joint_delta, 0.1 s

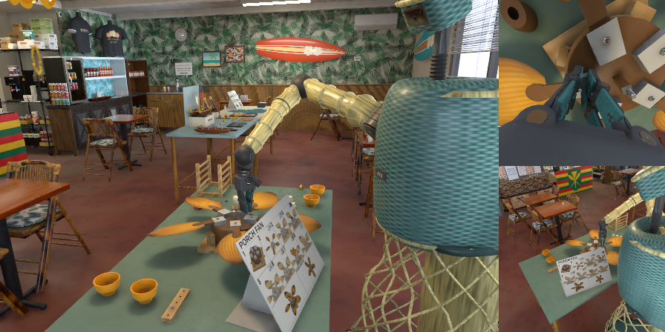R joints 132 68 21 121 -92 -57 -71, 564 -444 893, 0 0 -100, 91 42 0, 9. Torso joints 722. Base. Camera 752 984 1491, -14 -95 -27, -99 15 -2

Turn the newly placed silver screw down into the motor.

R494494506494504502758491 B500500500
